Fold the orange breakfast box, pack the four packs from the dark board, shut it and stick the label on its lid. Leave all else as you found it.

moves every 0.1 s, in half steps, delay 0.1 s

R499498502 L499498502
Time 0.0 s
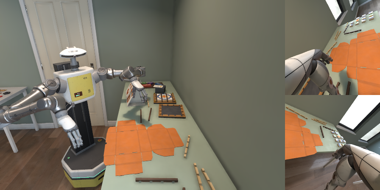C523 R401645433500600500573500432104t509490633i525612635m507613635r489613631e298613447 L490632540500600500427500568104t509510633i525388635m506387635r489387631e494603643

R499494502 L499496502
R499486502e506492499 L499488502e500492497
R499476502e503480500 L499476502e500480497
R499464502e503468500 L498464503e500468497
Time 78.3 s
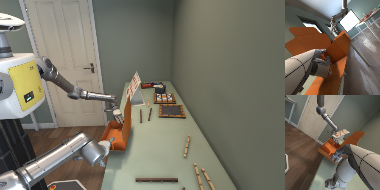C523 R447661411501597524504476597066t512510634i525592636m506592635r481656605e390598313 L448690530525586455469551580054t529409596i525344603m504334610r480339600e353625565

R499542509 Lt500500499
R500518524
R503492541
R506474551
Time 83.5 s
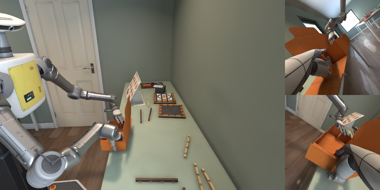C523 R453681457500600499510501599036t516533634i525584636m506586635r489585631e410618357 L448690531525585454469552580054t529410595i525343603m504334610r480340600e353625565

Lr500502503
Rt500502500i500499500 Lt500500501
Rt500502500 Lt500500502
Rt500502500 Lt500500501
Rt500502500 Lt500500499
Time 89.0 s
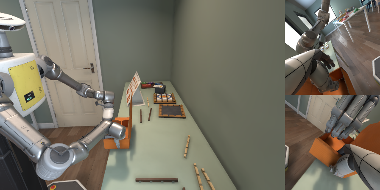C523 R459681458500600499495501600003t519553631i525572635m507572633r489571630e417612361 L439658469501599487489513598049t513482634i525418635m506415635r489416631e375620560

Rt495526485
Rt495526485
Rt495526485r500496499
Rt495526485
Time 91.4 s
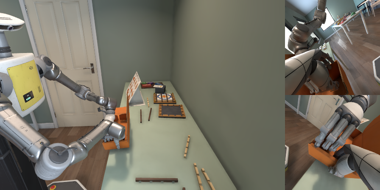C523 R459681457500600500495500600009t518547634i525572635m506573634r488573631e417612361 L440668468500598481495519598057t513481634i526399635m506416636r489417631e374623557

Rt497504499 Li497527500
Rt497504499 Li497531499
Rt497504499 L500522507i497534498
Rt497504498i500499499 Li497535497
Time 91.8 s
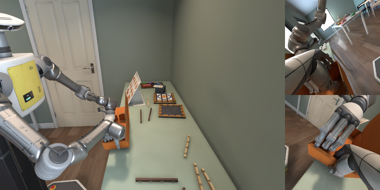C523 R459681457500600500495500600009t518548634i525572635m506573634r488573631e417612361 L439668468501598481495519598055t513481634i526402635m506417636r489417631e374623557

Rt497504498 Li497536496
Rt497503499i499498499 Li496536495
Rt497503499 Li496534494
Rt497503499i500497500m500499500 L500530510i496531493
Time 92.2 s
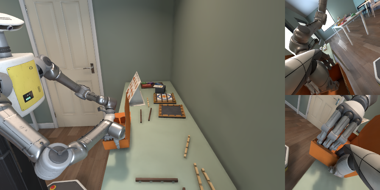C523 R458681457500600500495500600008t518549633i525573635m506574635r488573631e417612361 L439667468501598480496520598045t513481634i526418635m506422634r489418631e374622557

Rt497503499 L500524510
Rt497503499 L499518509m501492502r500497501
Rt497503499 L499510509m501491502r500496501
Rt497503499 L497502510i498522495m501490502r500496501
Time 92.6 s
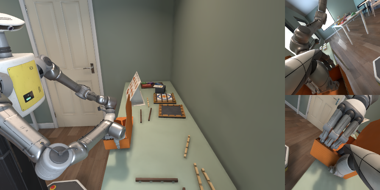C523 R459681457500600500495500600007t518549633i526573635m506573635r488573631e417612361 L440666468501598482495518598043t513481634i524422635m506422634r489418631e374622558

Rt497502499 L496496512i498519496m500491503r500499500
R497496500t497503499 L498482503i501484504r500501500
Rt497504499 L499478502i502477505m500501500
Rt497504499 L500478500i502480504m500504499
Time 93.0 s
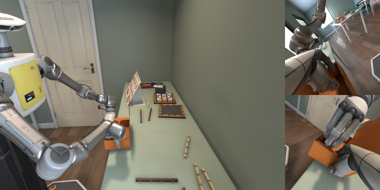C523 R459681458500600499495501600007t518549634i526572635m506573635r488573631e417612361 L440664470501599485495515599045t513481634i524427634m507412637r489416632e375621559

Rt497504499 L500476500m500504499
Rt497504499 L498476499m500503499
Rt497504499 Li500499500
Rt497504498m500499500
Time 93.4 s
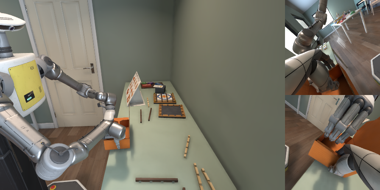C523 R459682457500600499495501600007t518549634i526572635m506573635r488573631e417612361 L440660470501599486495514599048t513481634i525418636m507417635r489417632e376619560

Rt497504498
Rt497504499
Rt498502499i500499500 L498490499
Rt500501500i500499500m500500499 L498468499
Rt500499500i500501500m500501500r500501500 L499448502
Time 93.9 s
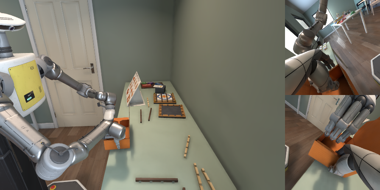C523 R459681457500600499495501600008t518549634i526572635m506573635r488573631e417612361 L440658470501599486495514599048t513481634i525417636m507417635r489417632e377618560

L496440509500498500500
Rt500499500i500501500m500502501r500502500 L493448524502494501500
Rt500499500i500501500m500502500r500502500 L488470548503488500500
R498488499t499496500i500504500m500504500r500504500 L484494574504482501500
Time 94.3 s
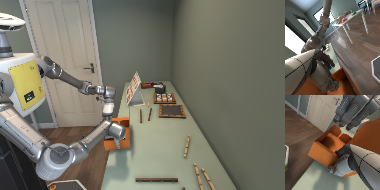C523 R459681457500600500495500600011t518547634i526573635m506575635r488575631e417612361 L440648474501599487492514599048t513481634i525417636m507417635r489417632e377615564

R497462500t498489500i500508500m500507500r500507500 L479510603504476501500e425484554
R497434500t497482500i499510500m500510500r500510500 L474516616506472502500e411480557
R497418500t497479500i499511500m500511500r500511500 L465522622506470502500e401474557
R497422508t497482500i499510500m500511500r500510500 L457522616506472502500e400468552
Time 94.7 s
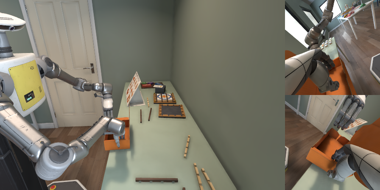C523 R459672458500600500495500600034t516533634i525583636m506584635r488584631e418610359 L435650495502599490475510596048t513481634i525417636m507417635r489417632e363611575

R495440528i500506500m500506500 L448526615508472503500
R491464555i500501500m500502500r501501500 L443526612508472503500
R487484581m500499500 L440526609508470503500
R488498587i500498500m500498500r500498500 L439526611507470505500
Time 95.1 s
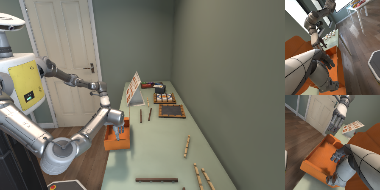C523 R457662468500600499495501600055t513519634i525589636m507591635r489591631e423606365 L424656522502600495453505588048t513481634i525417636m507417635r489417632e335601587

R489516568i500497500m500497500r500497500 L439526607507472505500e408456519
R493540541i500497500m500497500r500497500 L446522597506476502500
R496572517i500497500m500497500r500497500 L458516573506480502500
R498588503i500497500m500497500r500497500 L472510546504486501500
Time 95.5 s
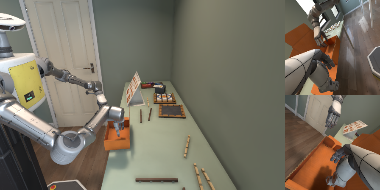C523 R456667478499600499495501600052t513519634i525586636m506588635r489588631e423608374 L414661541501600498439502579048t513481634i525417636m507417635r489417632e321594590

R500582497i500497500m500497500r500497500 L487504522
R498564496m500497500r500497500
R500544497m500497500
R498528499
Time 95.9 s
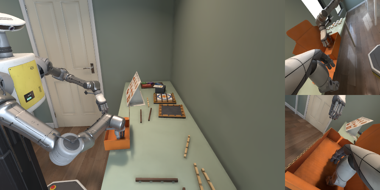C523 R456683479499600500495500600048t513518634i525582635m506583635r489584631e419615379 L412662546501600500436501577048t513481634i525417636m507417635r489417632e315590590

L498500496
hold
hold
R497520493i500503501 L501498498
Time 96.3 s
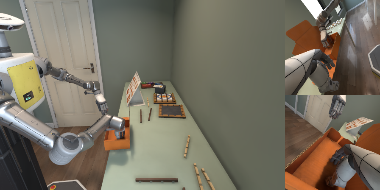C523 R456683479500600500495500600048t513517634i525581635m506582635r489584631e419615380 L411662545501600500436501577048t513481634i525417636m507417635r489417632e316591590

Rt500503500m500501501
Ri500504501
Rm500502501 L501498498
Rt501503500i500505501
hold
Rt501504500
Ri500505501
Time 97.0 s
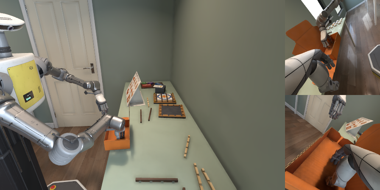C523 R456683479500600500495500600048t513518634i525581635m506583635r489584631e419615379 L411662545501600500436501577048t513481634i525417636m507417635r489417632e316591590

Ri500506501
Lt501494501i501491500m500497501
Lt505472500i502471497m500479503r499490501
Rt501504500 Lt510445490i503451487m499451498r498468499
Ri501507500 Lt515428471i503447476m498435483r495448489
Lt513442467i502464478m498449478r494448479
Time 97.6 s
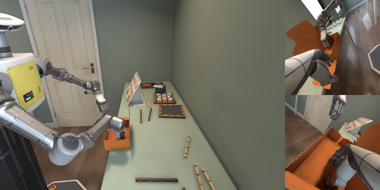C523 R456683479500600500495500600048t513518634i525582635m506583635r489584631e419615379 L411662545501600500436501577048t518453634i527387632m507392639r488403633e316591590

Lt507471479
Rt501504500 Lt502492493i500490491m500489490
Lt501496496i500493493m500492492r499491491
Rt501505500 L498500499r499493493
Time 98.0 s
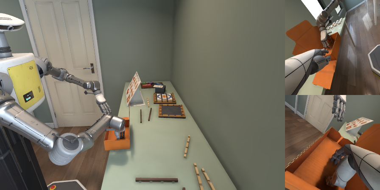C523 R456683479500600500495500600049t513518634i525583635m506583635r489584631e419615379 L411662545501600500436501577040t529399605i529347607m505339615r482351612e316591590

Ri500505501 L485516504500496503500r499494495
L465536512502490504500i500501500
Rm500501502 L441560522505482503500i500501500
L423578529505476503500i500501500r500499498
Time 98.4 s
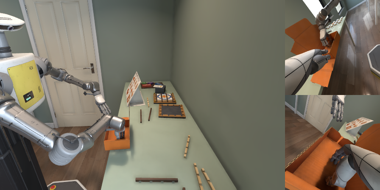C523 R456683479500600500495500600049t513518634i525583635m506583635r489584631e419615379 L408665546499600500433499575038t530396601i528348609m505335610r481343605e313591589

L425584526503474502500i501495494e419536452
R498520496 L437586519500476500500e430544446
L461596507497480493500r500499498
L481610496492482487500r500498497
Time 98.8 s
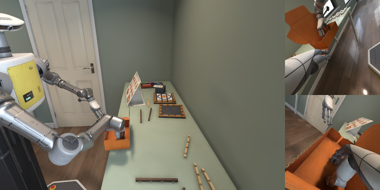C523 R456683479500600500495500600049t513518634i525583635m506583635r489584631e419615379 L394682552498600501422498562038t530396601i529348609m505335610r481345607e297598581

L499606492492482484500i500501500
Rt501506499 L509588491492484487500r500497497
Rm500502501 L533558491497490490500i500497496
Ri500504501 L559528493499496494500r499497496
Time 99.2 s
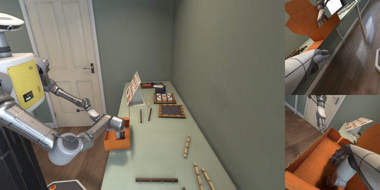C523 R456683479500600500495500600049t513518634i525583635m506583635r489584631e419615379 L392702550507600495415508551037t530396601i528351611m505335610r481345608e294609571

L578506494r499498497
L581494496r500500499
Rt501503500 L561478497r500501501e540522496
Rm500503501 L534460497
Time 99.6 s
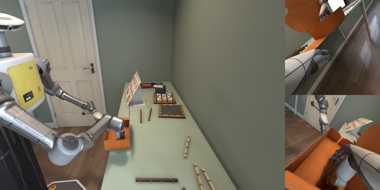C523 R456683479500600501495499600047t514520634i525583636m507582635r489584631e419615379 L408706549509599495414510550038t530395601i528349609m505335610r481343604e307618568

L511446498
L504438498
Rt500502500i499504500 L503434490
L505430476
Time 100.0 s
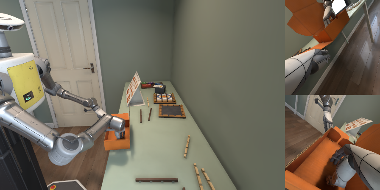C523 R456683479500600501495499600047t514520634i525583636m507582635r489584631e419615379 L410695549509599495414510550037t530395601i528348609m506336611r481344605e304615570

Rt500502501 L505432462m499498498
L506436450500500503500
Rt500501501m500504502 L509436445504500508500i502495493
L513432448506502512500i502494492m500501500e525518493
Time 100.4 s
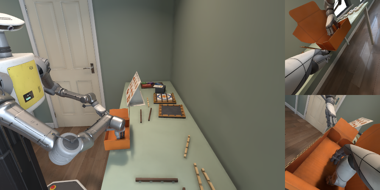C523 R456683479500600500495500600047t514520634i525584635m506582635r489584631e419615380 L411683543508600496414509550037t530395601i527350611m505334610r481344605e303616569

L517428463508510516500i503493491
Rt500500501i500503501 L519424477508522516500i503494491
Rt500499500 L525422489510534514500i505492489
L529422491509544511500i506490487
